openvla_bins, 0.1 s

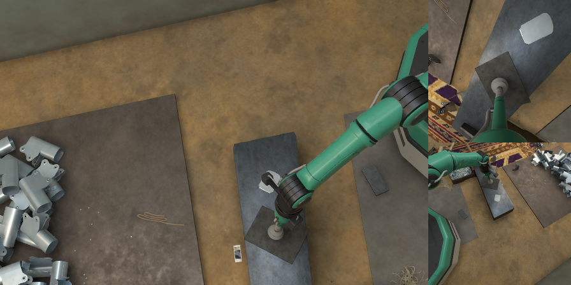R 170 248 1500, -7 50 86, 78 -51 36, 40. Camera 1598, -14 -39 -91

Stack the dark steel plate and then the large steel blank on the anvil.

127 121 124 125 124 132 255
